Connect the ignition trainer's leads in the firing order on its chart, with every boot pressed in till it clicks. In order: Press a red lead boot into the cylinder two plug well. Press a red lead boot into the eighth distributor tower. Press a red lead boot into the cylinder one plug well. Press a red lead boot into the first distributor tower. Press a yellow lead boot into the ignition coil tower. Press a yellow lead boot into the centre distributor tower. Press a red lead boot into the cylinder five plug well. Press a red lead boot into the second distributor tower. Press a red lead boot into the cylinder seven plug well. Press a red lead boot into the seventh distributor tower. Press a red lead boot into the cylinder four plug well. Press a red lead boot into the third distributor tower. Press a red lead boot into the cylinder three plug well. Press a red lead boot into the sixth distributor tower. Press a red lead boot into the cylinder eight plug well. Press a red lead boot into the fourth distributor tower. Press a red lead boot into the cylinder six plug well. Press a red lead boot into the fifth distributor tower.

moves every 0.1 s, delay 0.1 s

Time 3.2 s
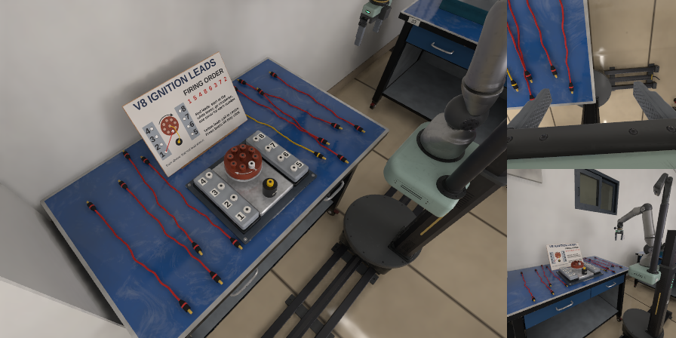C555 R605663508500600500570500571110e652581434

hold
B500502500
B500507500
B500514500
B500521500
B500528500
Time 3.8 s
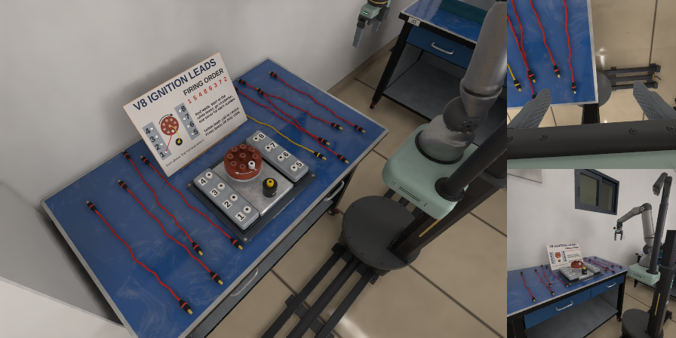C555 R602663505500600500570500571110e650581432

B500534500
B500540499
B500545499
B500551500
B500556500
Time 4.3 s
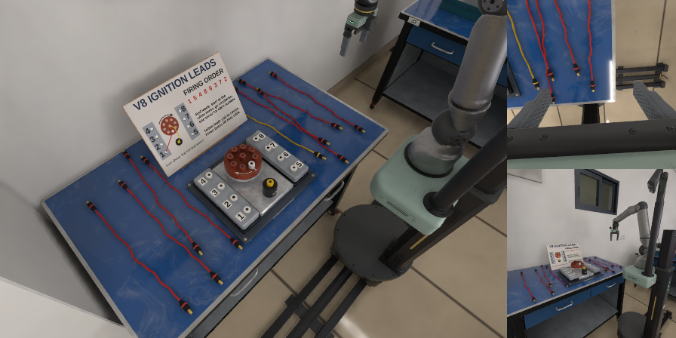C555 R588663490500600500570500571110e636581418

B500560500
B500563499
B500566499
B500568499
B499570500
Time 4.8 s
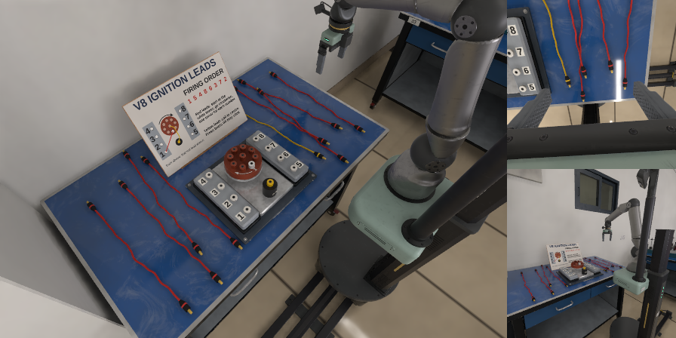C555 R563663466500600500571500571110e612581395

B499571500
B500572500
B500571499
B500570499
B500568499
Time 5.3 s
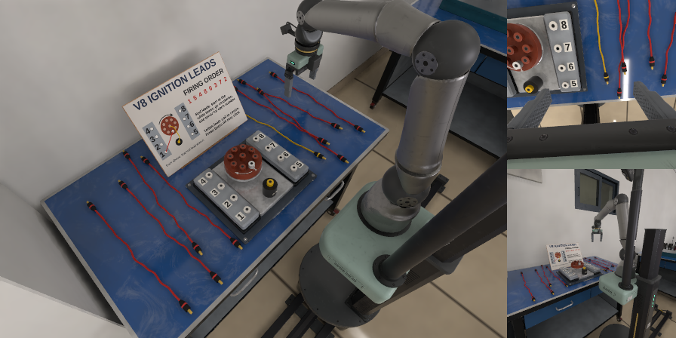C555 R536663438500600500571500571110e585581367

B499566500
B499564500
B500560500
B500555499
B500551499
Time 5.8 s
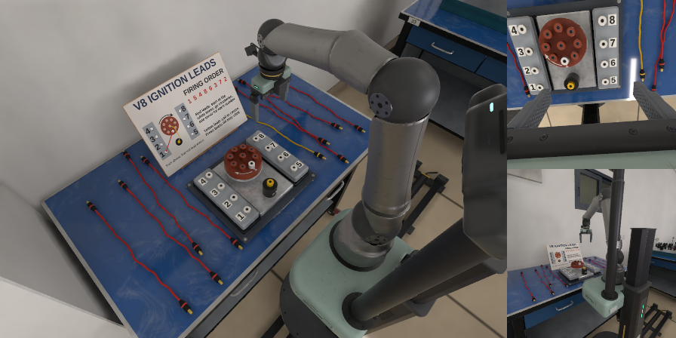C555 R511663413500600500571500571110e559581341

B500546500
B499540500
B499534500
B500528500
B500521500
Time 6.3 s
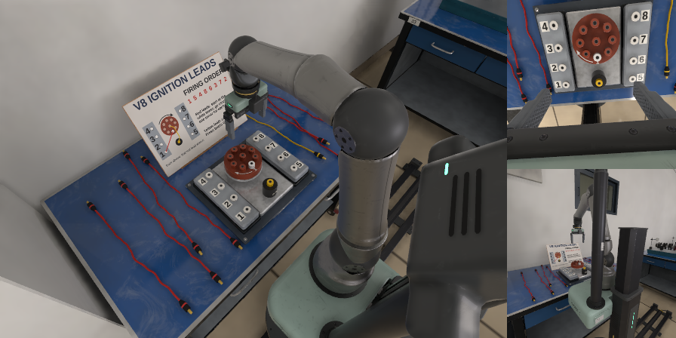C555 R496663397500600500571500570110e543581324

B500514499
B500508500
hold
hold
hold
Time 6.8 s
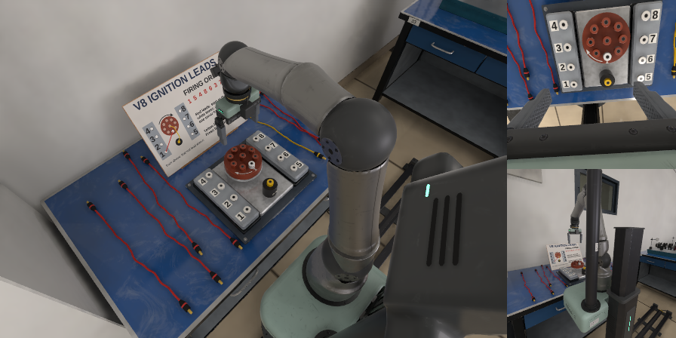C555 R492663394500600500571500571110e538581319

hold
hold
R493509490497501497500
R486519479494502493500
R479526471491502490500
R477530468489503489500
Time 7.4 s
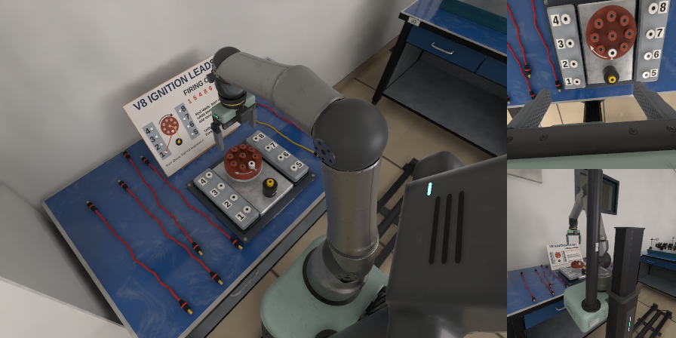C555 R489667389505600495572499570110e533582320

R474533465487503489500
R474534464487502489500
R476534466487501488500
R476535466487501488500
R476536466486501489500e455530504
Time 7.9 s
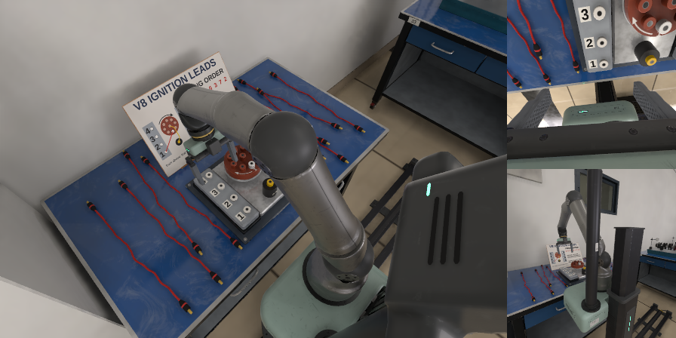C555 R476685371526593473575499567110e510591322

R477535466486501489479
R477536468487501489500
R477537469488501490474
R479537469488501490500
R480538469488501491487
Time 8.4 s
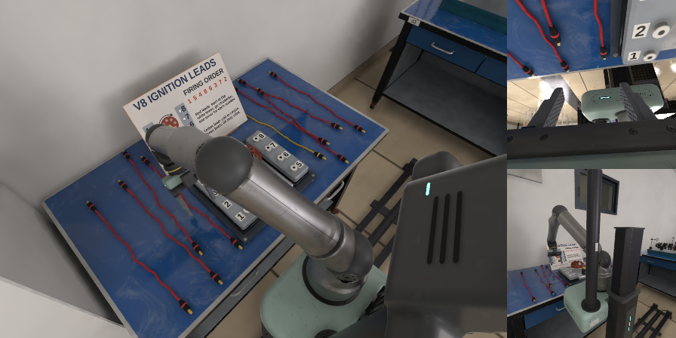C555 R463705353544576451575499566069e487610325

R482539473489501492500
R486537478491501493500
R491532486495501496500e482532502
R495524492497501498500
R498512496
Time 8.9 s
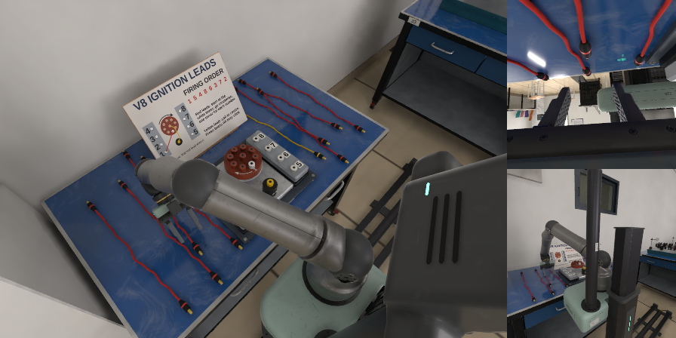C555 R454725340553559438576499565056e473631329

R499504500
hold
hold
R505508496500499500470
R509517491
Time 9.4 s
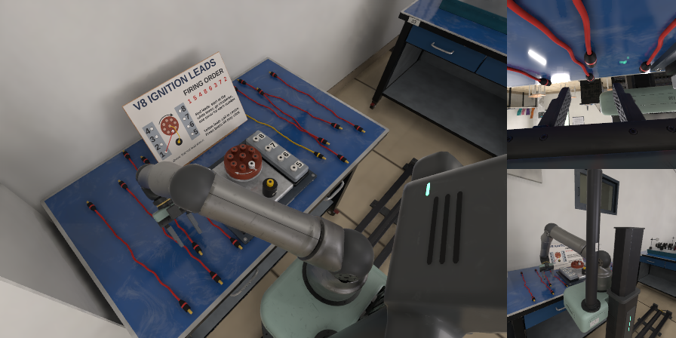C555 R453728339553557437577500564056e472634329

R508523491
R506524495
R503519497
R501513498
R500507500
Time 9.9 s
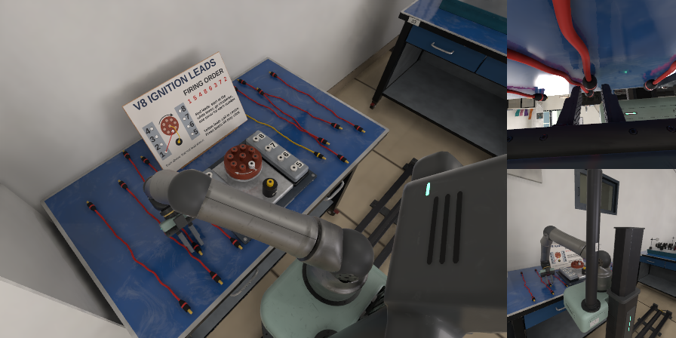C555 R457739335553557438576500565026e470639329

hold
hold
R500500500500500500474
hold
hold
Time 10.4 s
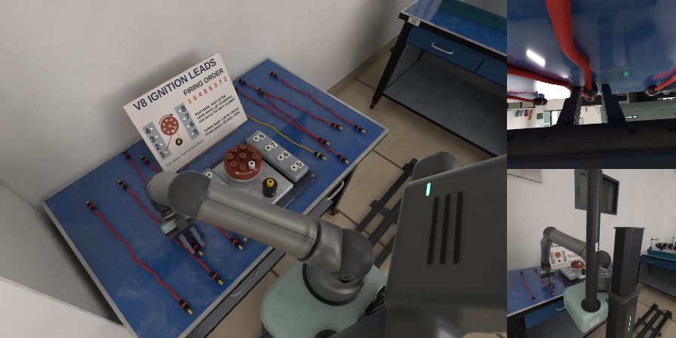C555 R457741335553557438576500565023e469640329

R500500500
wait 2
R497487495501501501500
R493475489502502502500
R487468480504503504500e510470480
R482466473505504504500
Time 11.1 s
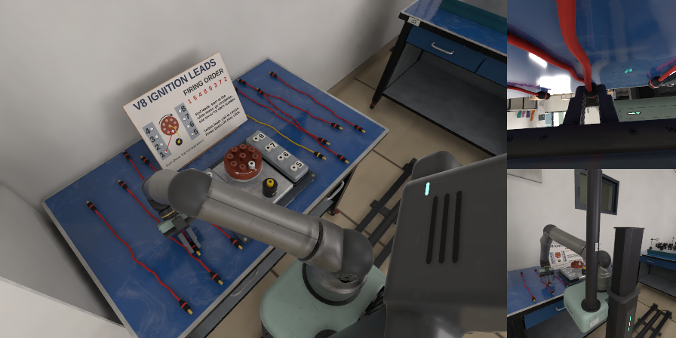C555 R456735333551559438577500564015e471634327

R480465468507505505500
R480467466507506505500
R479469464507506505500
R479470463508506505500
R481471462508507506500e522473470
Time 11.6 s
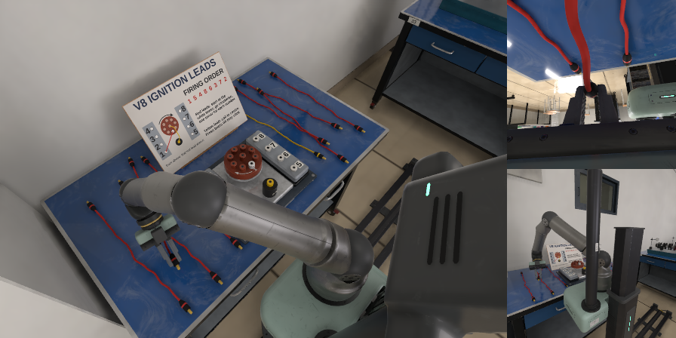C555 R445717316540571442583500556015e480617313

R483471462508507506500
R484471461509507505500
R488471460509507505500
R495471460510508505500
R503471462510508506500
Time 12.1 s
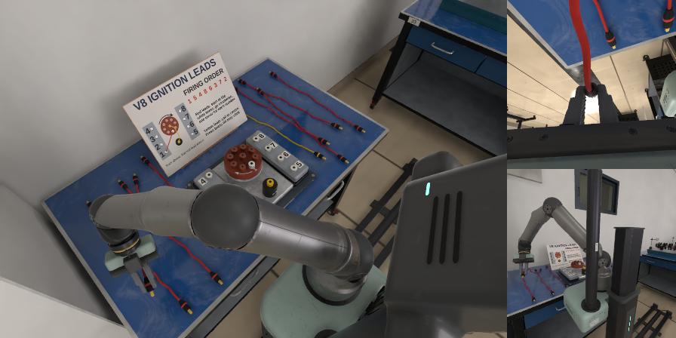C555 R436701294525583451589500545015e493603298

R517473469511509506500
R530476479511509505500
R539482499512509505500
R542489517513508505500
R539494530514507504500
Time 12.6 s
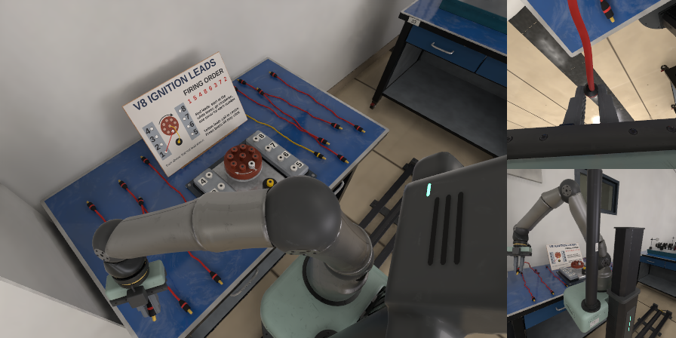C555 R447688281508594467596502529015e520587293

R534496538514507503500
R529498544514507503500
R526500547515506503500
R523502548515506502500
R521503549515507501500
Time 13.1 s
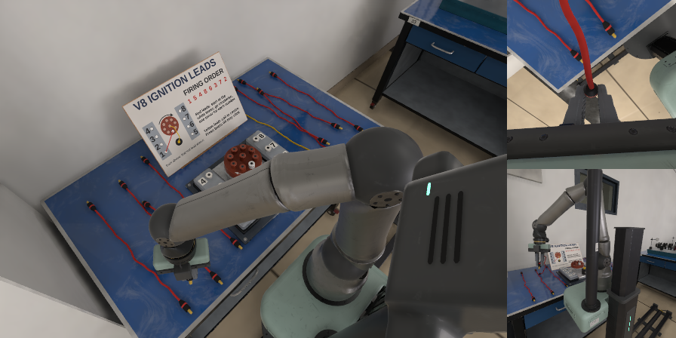C555 R465686302498600491599504517015e543579306

R520505550515508501500
R518506550515508501500
R516508551515509500500
R515510551515510499500
R513512551515510499500
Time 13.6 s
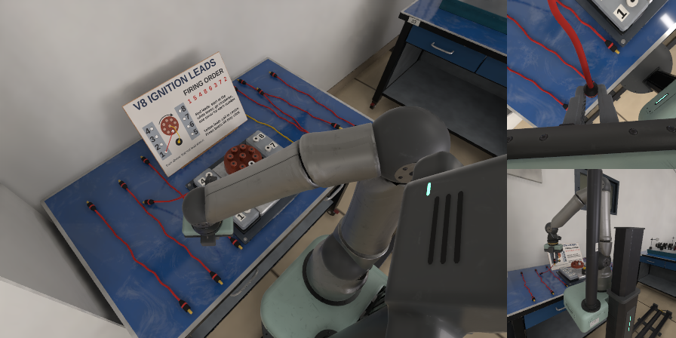C555 R476689328496598518600503503015e551578313

R512514551514511498500
R510517550514512497500
R509521549514513497500e454508476
R508524548513513497500
R506527545512513496500
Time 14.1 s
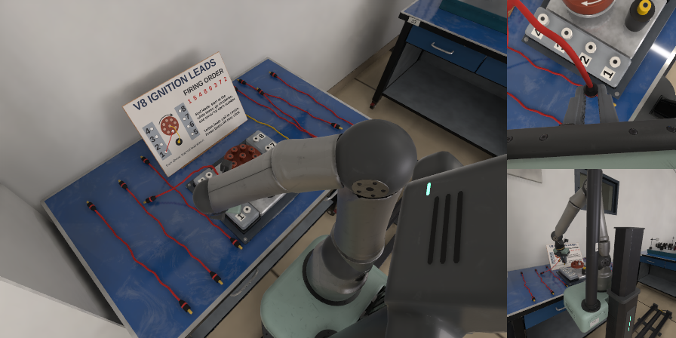C555 R482698355506591541598502482015e537580306

R505530540510512496500
R503532532509510496500
R502529520506506497500
R501523511503503499500
R501512505
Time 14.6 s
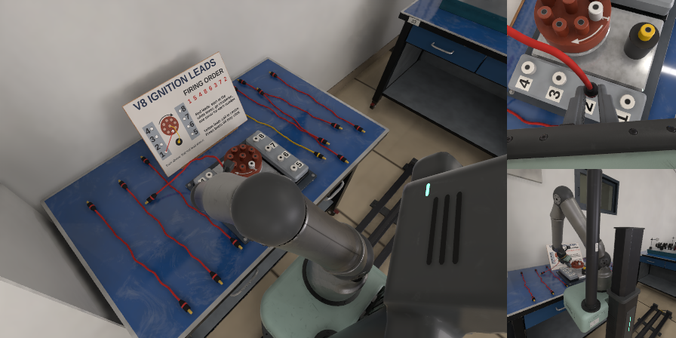C555 R484714373521582553593500463015e505594297

hold
R500500500
hold
hold
hold
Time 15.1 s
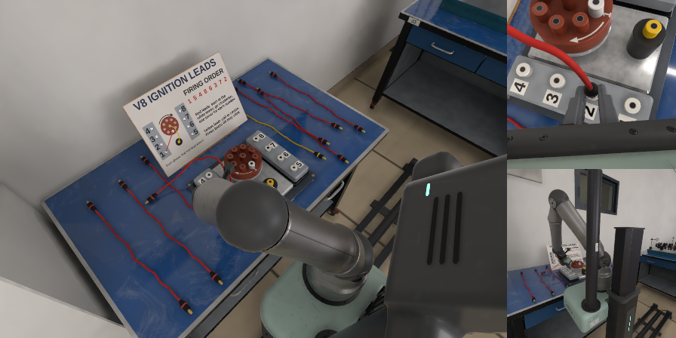C555 R485717374521582554593501462015e501597296

hold
R501503500
R502506501500500499500
R501508501
R500509500
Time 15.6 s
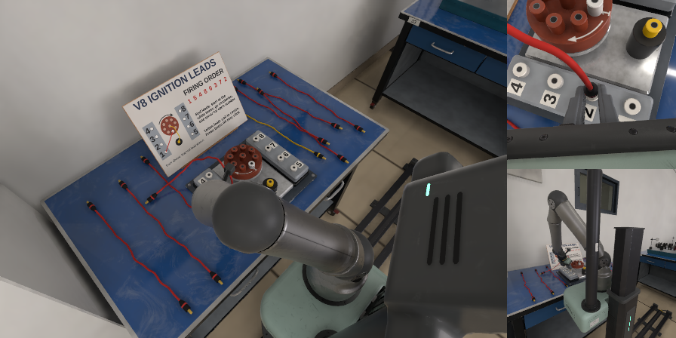C555 R485719375522581554593500462015e500598296

R500509499
R500510500
R500511500
R500511500
R500509500
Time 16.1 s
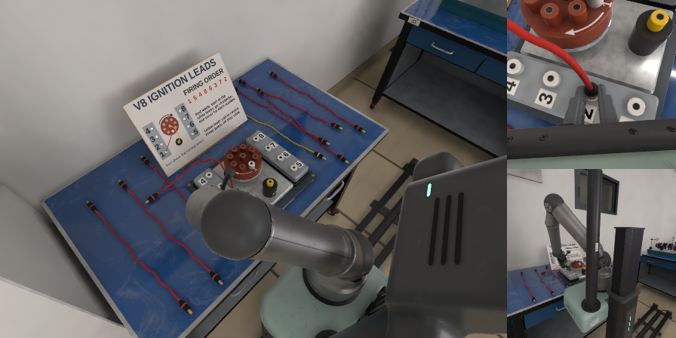C555 R485723375522581554593500462015e495601295

R500507500
R500503500
R500499500
R500498500
hold
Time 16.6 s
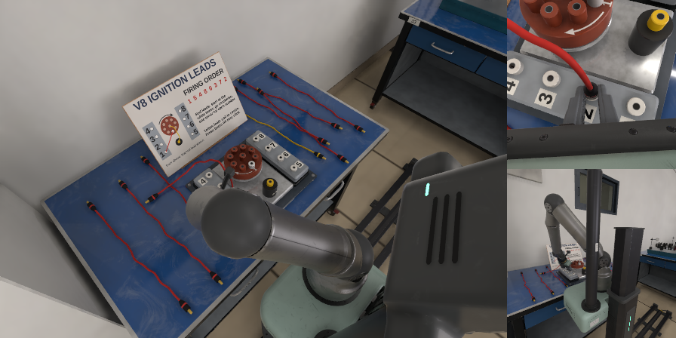C555 R485723375522581554593500462015e496601296

hold
hold
R500498500501500500515
R500498500501500500509
hold
hold
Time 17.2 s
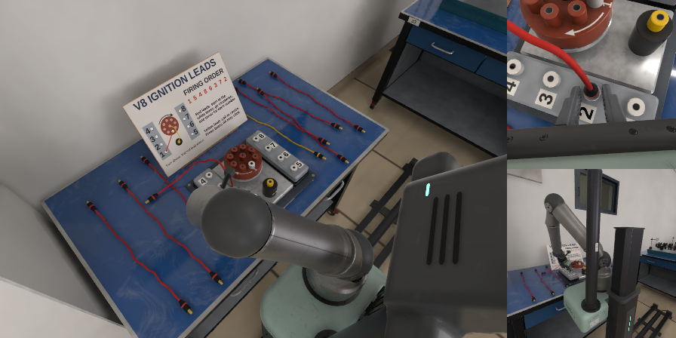C555 R485722375522581554593500462024e496601296

R498494495
R495482488
R489474485497502502500
R480473487492505504500
R475477494488507506500
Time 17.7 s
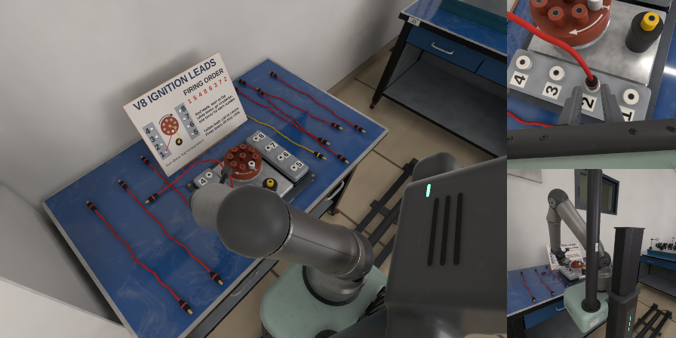C555 R483715370521582553592501462024e503595295

R473484500485508508500
R473490504485508509500
R473494506485508509500
R473496507486508510500
R473497508486508510500
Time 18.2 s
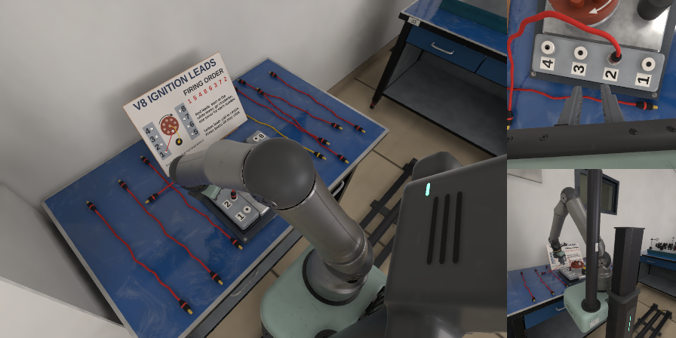C555 R468707370514595527586502448024e510590311

R473498508486508511500
R473500508486509511500
R472503508487509511500
R471505509487508512500
R471506509488508513507
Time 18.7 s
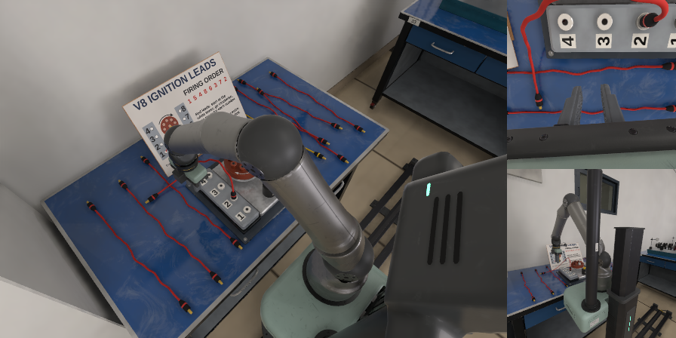C555 R453707374497600501575503434024e507593324

R471508509488509513500
R470509507488509512508
R470511508488509513500
R471512507489508514508
R471512507490508514500
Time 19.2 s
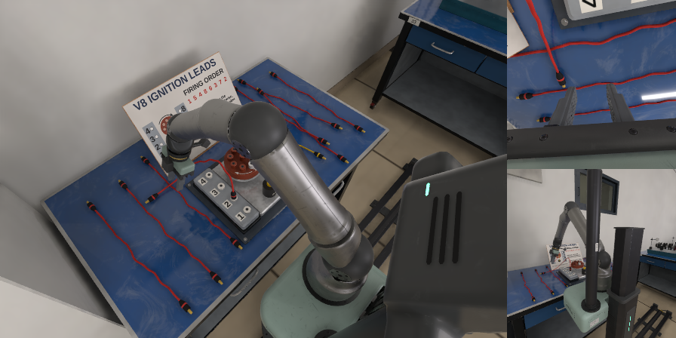C555 R437711379472594481563502422039e503600339

R470513507490509514508
R470516506490509514500
R471519506491509514500
R473521506492508513500
R479523505494506511500
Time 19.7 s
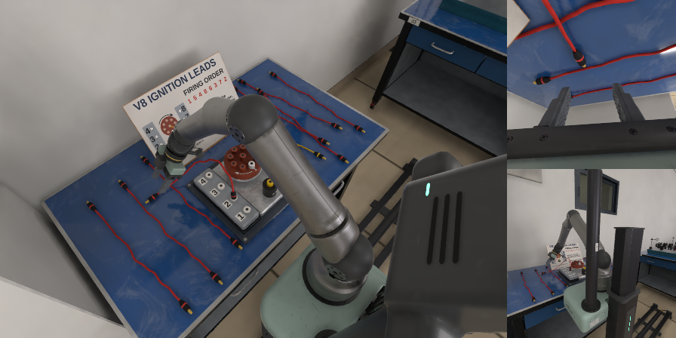C555 R420718382446579471549502413055e501611355

R487524503496504508500
R494518501498503504500
R498509499
hold
hold
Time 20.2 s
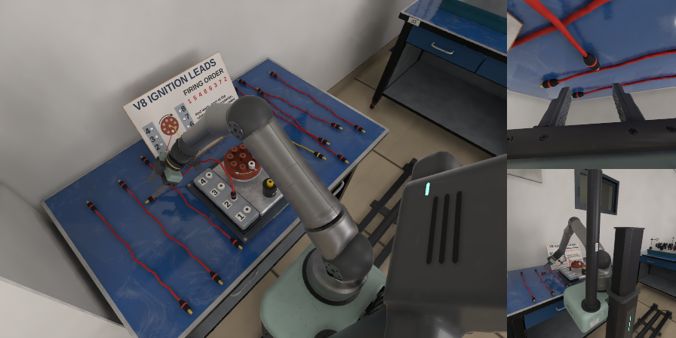C555 R413728384435569470543501410055e500620364

hold
R495509497500500500478
R490519495
R490525495
R493524497
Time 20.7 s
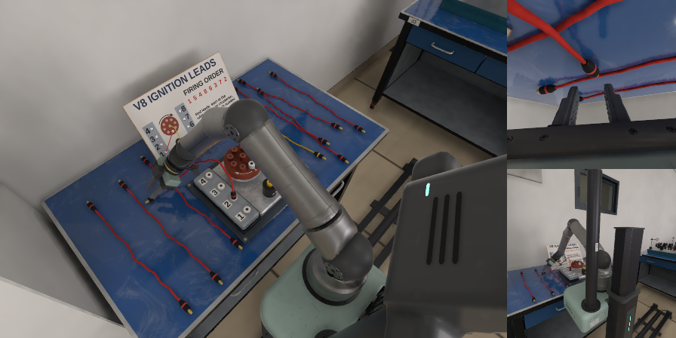C555 R411733383435569470543501410033e498623365

R497519498
R499513499
R500506500
hold
hold
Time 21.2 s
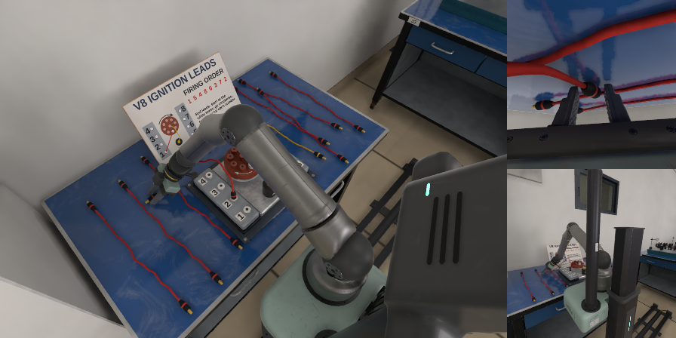C555 R409741382435569470543501410033e495629367

R500500500500500500467
hold
hold
R500501500
hold
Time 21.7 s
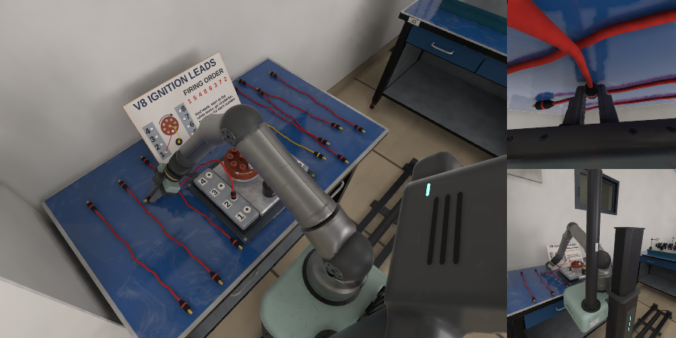C555 R409741382434569470543501410015e495629367

hold
hold
R503486501501500498500
R507471503501502496500
R513459507502504493500
R521457510503505490500
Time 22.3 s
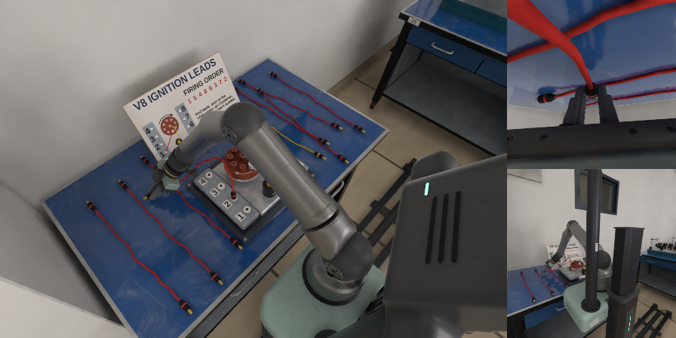C555 R411734383436571472541501409015e497624364

R527456513504507487500
R531458515504508485500
R533461517503508484500
R536463519503508483500
R538466519503508482500
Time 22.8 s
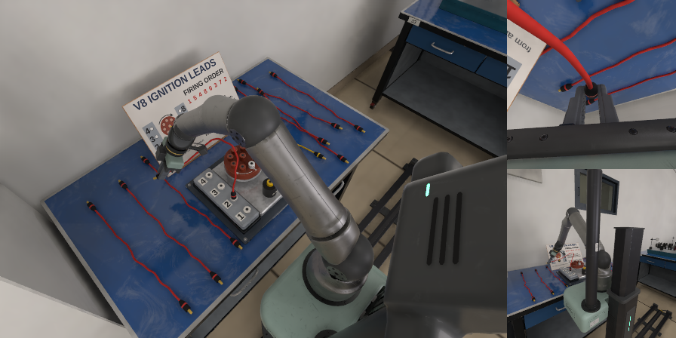C555 R426712390452586484529498404015e502605347

R539468519503508481500
R541472520503508481500
R542476521503507481500
R545481521503506481500
R547485521502506481500
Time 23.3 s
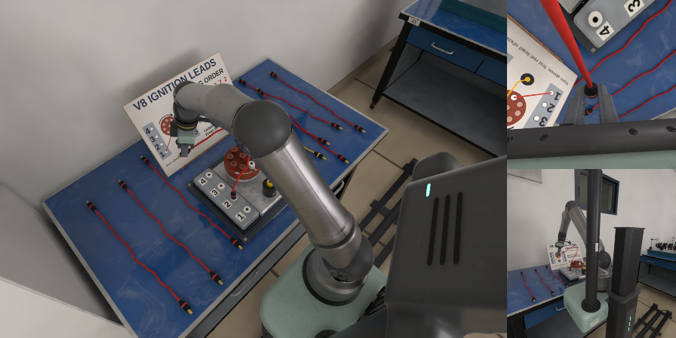C555 R448695401482598494514496401015e505598337

R549490520502506481500
R549496518502505481500
R548500514501505481500
R546503511501506481500
R541503507500507481500
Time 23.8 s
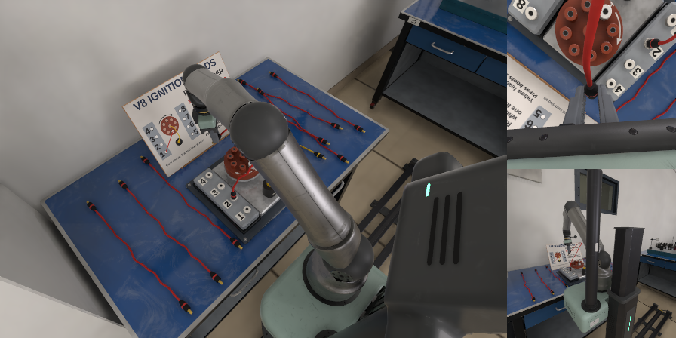C555 R474690410515599497502497400015e504599337

R535501503500507481500
R530499500500506481500
R526498498499506481500
R524499497498506481500
R523504496498506482500
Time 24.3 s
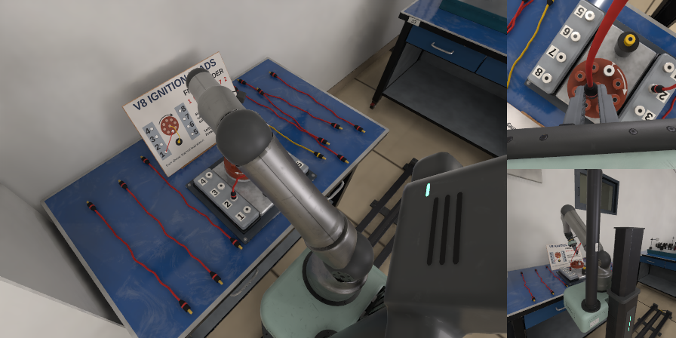C555 R493690412548588493488499401015e497605338

R521518495499504486500
R518532496499503491500
R511533497
R505525499500500499500
R501513499
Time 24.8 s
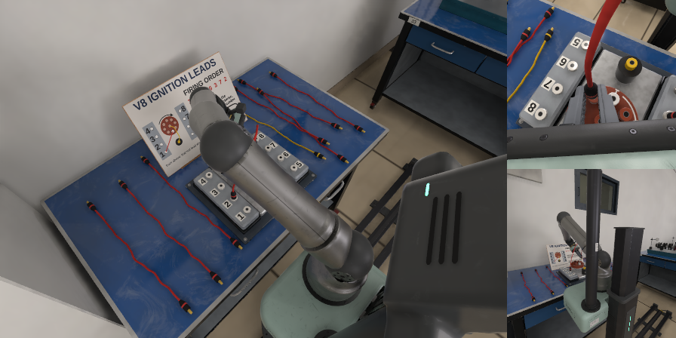C555 R503701410565575487481500402015e488615341

R499505500500500500500
hold
hold
R500501499
R501504499500500499500
